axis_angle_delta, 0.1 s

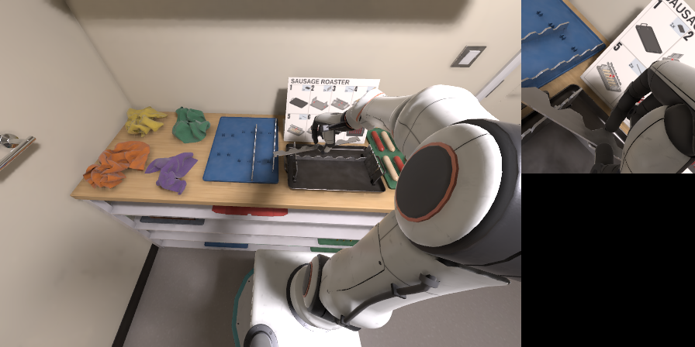R 573 -50 997, 0 2 -100, 96 28 1, 8, tips 25 45 156, 25 85 157, 9 64 89, -15 61 79, -32 59 72. Base. Head 3 53. Camera 15 160 1535, 60 3 -80, 5 -100 0

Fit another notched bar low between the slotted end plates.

position: -0.5 -4.5 -0.1; rotation: -0.15 0.00 -0.99 6.6; gripper: 0.0; thumb: 0.1 1.6 -0.8; index: 0.3 -1.5 -0.8; middle: 0.0 0.0 0.0; ring: 0.0 0.0 0.0; little: 0.1 0.0 0.0
base: 0.0 0.0 0.0
